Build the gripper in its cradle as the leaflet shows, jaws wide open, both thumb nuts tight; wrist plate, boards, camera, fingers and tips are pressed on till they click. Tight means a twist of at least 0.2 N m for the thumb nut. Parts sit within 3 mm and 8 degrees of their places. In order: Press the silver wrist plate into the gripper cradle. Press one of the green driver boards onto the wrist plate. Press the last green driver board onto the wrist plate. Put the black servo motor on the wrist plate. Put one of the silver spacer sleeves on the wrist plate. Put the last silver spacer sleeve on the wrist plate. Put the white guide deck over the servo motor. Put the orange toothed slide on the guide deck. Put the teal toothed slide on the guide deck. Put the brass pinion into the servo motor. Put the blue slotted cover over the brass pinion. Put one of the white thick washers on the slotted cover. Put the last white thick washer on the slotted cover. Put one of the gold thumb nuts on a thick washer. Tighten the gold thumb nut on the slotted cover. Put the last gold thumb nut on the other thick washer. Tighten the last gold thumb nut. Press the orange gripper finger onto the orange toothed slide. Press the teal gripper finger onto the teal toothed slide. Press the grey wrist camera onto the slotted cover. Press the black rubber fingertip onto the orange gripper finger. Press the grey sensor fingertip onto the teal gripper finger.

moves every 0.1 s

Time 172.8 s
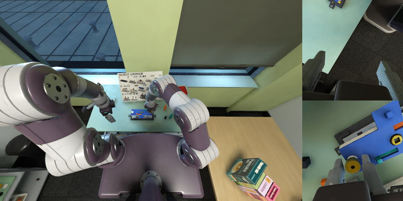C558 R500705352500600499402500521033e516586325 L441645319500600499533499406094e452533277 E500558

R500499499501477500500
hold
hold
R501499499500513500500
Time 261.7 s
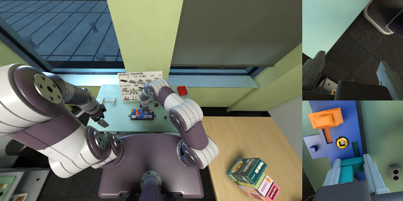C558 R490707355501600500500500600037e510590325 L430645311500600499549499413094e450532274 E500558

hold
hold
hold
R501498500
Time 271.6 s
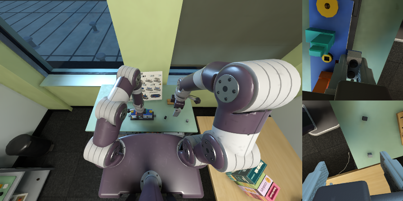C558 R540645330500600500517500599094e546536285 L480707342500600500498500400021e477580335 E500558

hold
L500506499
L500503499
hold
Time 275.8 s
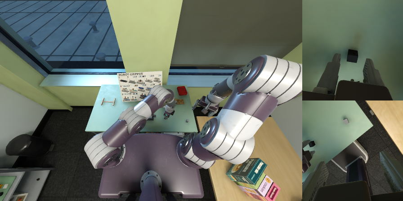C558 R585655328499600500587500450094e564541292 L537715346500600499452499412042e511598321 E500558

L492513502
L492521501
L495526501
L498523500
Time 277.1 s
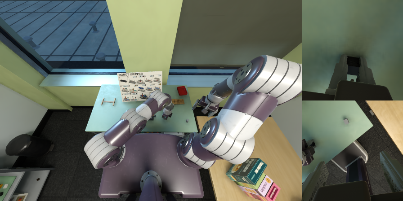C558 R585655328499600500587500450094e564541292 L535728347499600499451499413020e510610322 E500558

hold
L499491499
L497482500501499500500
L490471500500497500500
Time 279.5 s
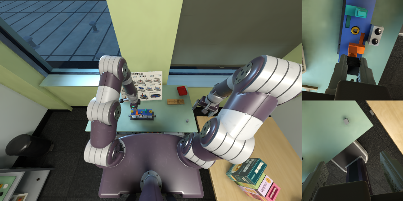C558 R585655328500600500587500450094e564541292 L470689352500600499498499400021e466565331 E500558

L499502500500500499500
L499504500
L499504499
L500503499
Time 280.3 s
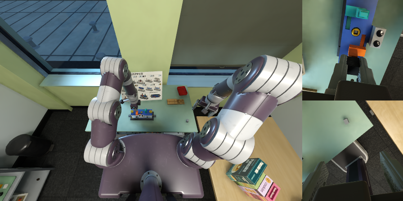C558 R585655329500600500587500450094e564541292 L470692353500600499498499400021e466568332 E500558

L499509498
L499510497
hold
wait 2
L499503499
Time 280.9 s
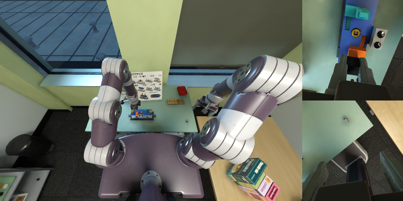C558 R585655329500600500587500450094e564541293 L470694353500600500498500400021e465569333 E500558

L500501500500500500513
L500500500
hold
hold
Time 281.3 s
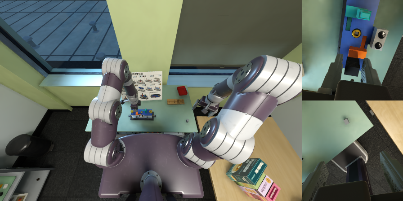C558 R585655328500600500587500450094e564541292 L470694352500600499498499400034e466570333 E500558

R499500499500500500460 L499498498
R499507501500499500460 L499491499
R500516503500498500460 L498482499
R501528506500497500476 L490472495500499500500
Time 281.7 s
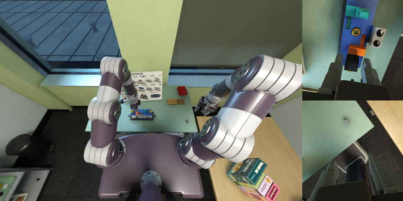C558 R585658329499600499587500451052e566543295 L470691352500600500498500400034e465567331 E500558

R501538508501496500500 L480465490500498500500
R500549510501494500500 L467461485500496500500
R500555511501492500500 L456462480500495500500
R501557512501491499500 L451463477499494500500
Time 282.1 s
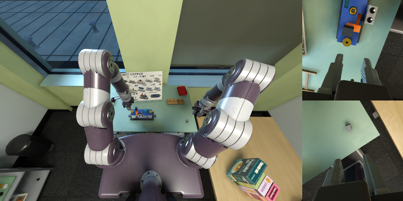C558 R585678334499600499591501459037e573556310 L457675347501600501503500400034e455553321 E500558

R501557512501491499500 L450464476499493501540
R501556512501491499500 L451466477499493501540
R501553511501492500500 L453469478499494501540
R501545509501494500500 L459473480499495501519
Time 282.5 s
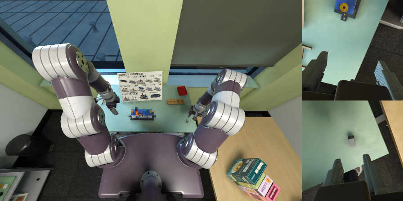C558 R586702339499600499596501471037e578577323 L437661338501600501513500401086e444542306 E500558

R501537507501496499500 L466478483499496501500
R500526504502498499500 L476485488
R500517502 L484490492
R500507501 L492495496
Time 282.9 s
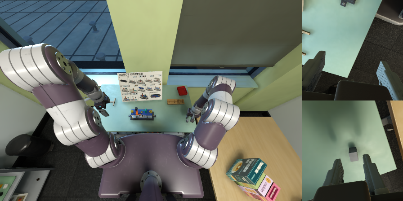C558 R586714341499600500597501474037e580589327 L427654333501600500516500401094e441538298 E500558

L496498498
hold
hold
hold
hold
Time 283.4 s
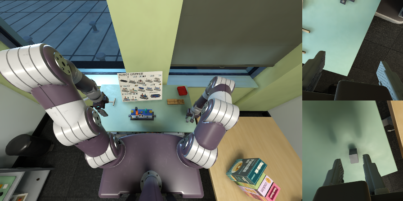C558 R586715341500600500597500474037e580589327 L426654333500600500516500401094e440538297 E500558

hold
hold
R501499499
hold
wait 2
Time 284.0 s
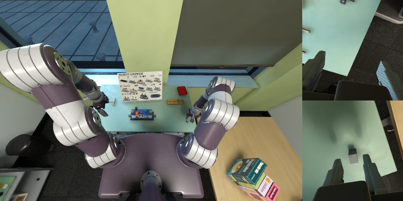C558 R586715341500600500597501474037e580589327 L426654333500600500516500401094e440538297 E500558

R499506496500499500500
R498514493
R498522494
R499526497
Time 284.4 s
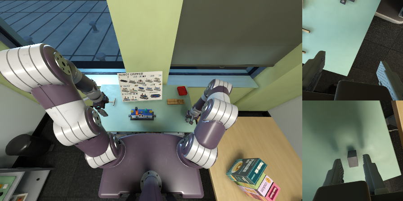C558 R586722340499600500597501475037e581594328 L426654333500600500516500401094e440538297 E500558

R499522498
R499515498
R500507499
R500502499
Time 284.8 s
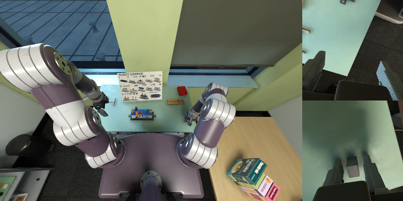C558 R586728339499600500597501475037e581601329 L426654333500600500516500401094e440538297 E500558

hold
R500499499500500500463
hold
hold
hold
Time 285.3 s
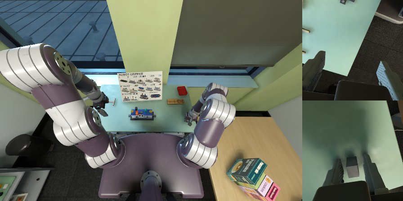C558 R586728339499600500597501475037e581601329 L426654333500600500516500401094e440538297 E500558

hold
hold
hold
hold
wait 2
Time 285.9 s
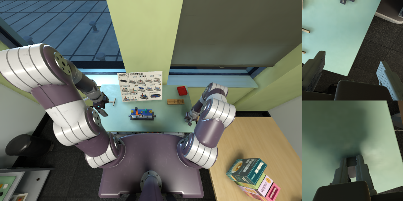C558 R586728339499600500597501475015e581601329 L426654333500600500516500401094e440538297 E500558

R497492500
R493486500
R484482501500499500500
R474480503500498500500
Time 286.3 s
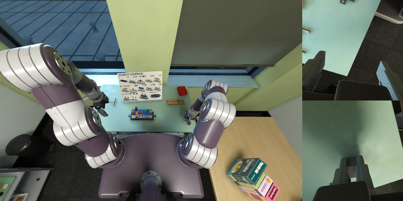C558 R581722340500600500597500476015e578597329 L426654333500600500516500401094e440538297 E500558

R462476505500497500500
R453473506499497500500
R448472507499496501500
R446472508499495501500 L500499499
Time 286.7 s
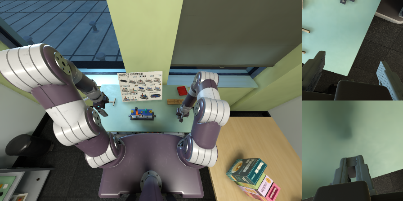C558 R562711342500600500598500481015e563586333 L426654333500600499516499401094e441538297 E500558

R445472508500495501500
R445473508500495500500
R445474508499495500500
R444475509499495500500
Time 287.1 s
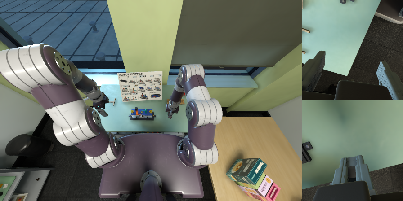C558 R539701345501600500599499488015e543576332 L426654333500600500516500401094e441538297 E500558

R443476509500494501500
R443477507500494501500
R443478507500495501500
R443479507499496501500
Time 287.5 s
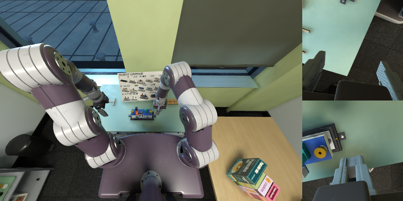C558 R515691349501600500600499496015e526569326 L426654333500600500516500401094e441538297 E500558

R444482507499496501500
R447486507500496501500
R454492506500497501500
R463498504500498501500
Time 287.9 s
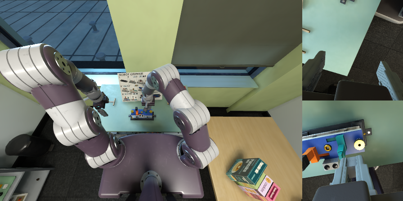C558 R494687351501600500600499500015e515569321 L426654333500600500516500401094e441538297 E500558

R478505503
R491510501
R498507500
hold
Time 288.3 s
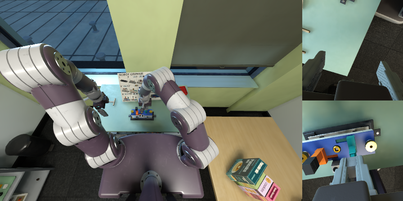C558 R490690352500600500600500501016e511573322 L426654333500600500516500401094e441538297 E500558

hold
hold
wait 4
R502499499
hold
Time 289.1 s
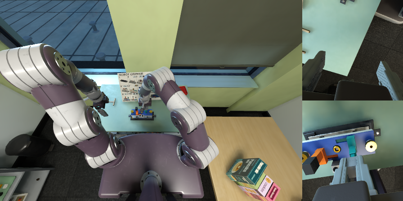C558 R490690352500600500600500501016e511573322 L426654333500600500516500401094e441538297 E500558

hold
hold
R501502498500499500500
R501504498
R501504498
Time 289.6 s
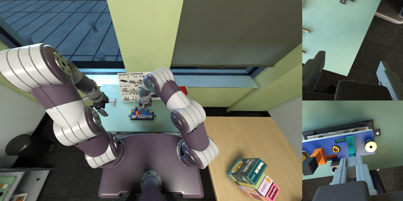C558 R490691352500600499600500502016e511573322 L426654333500600500516500401094e441538297 E500558

R501502499
R501502500
R501502501
R500504501
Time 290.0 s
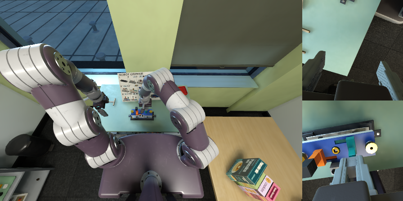C558 R490692352500600499600500502016e511574323 L426654333500600500516500401094e441538297 E500558

R500506500
R501508499
R501509499
R501508499
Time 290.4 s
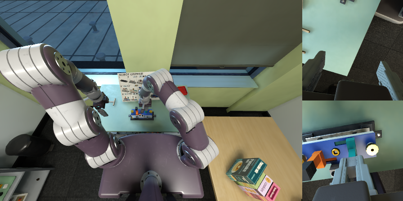C558 R490694353500600500600500502016e510576324 L426654333500600500516500401094e441538298 E500558

hold
hold
hold
R501502499
R500500498500500500513
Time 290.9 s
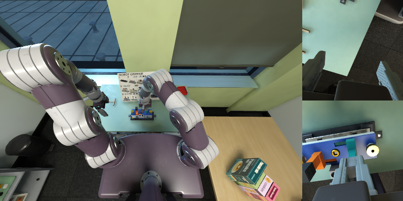C558 R490694353500600500600500502016e510577324 L426654333500600500516500401094e441538298 E500558

hold
hold
hold
R501497499
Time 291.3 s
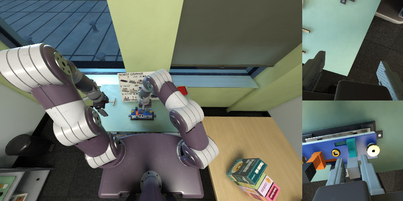C558 R490695352500600500600500502029e510577323 L426654333500600500516500401094e441538297 E500558

R501492499
R501485499
R502474496
R502464493
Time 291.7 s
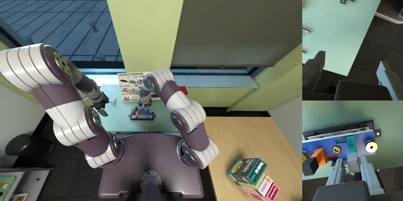C558 R490689351500600500600500502029e511572321 L426654333500600499516499401094e441538297 E500558

R501457488
R501456484
R501461484
R501468486499500500540
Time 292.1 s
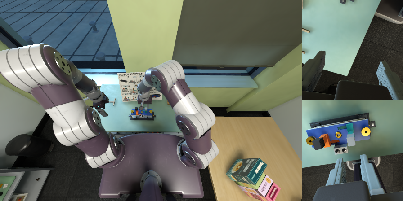C558 R490671346500600500600500502029e515558312 L426654333500600500516499401094e441538298 E500558

R501477490499500500540
R502485493499500500540
R502492496499500500525
hold
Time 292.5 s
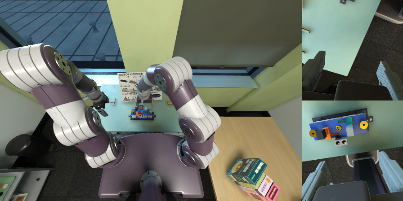C558 R490664344500600500600500502094e517553308 L426654333500600499516499401094e441538298 E500558

hold
hold
hold
hold
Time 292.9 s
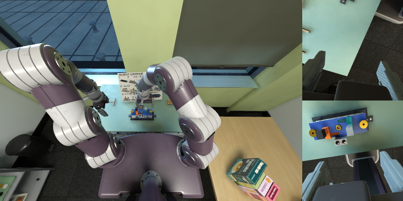C558 R490664344500600499600500502094e517553308 L426654333500600500516500401094e441538297 E500558

hold
hold
hold
hold
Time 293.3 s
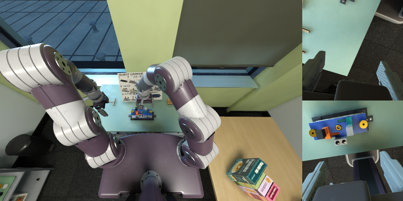C558 R490664344500600499600500502094e517553308 L426654333500600500516500401094e441538297 E500558

done
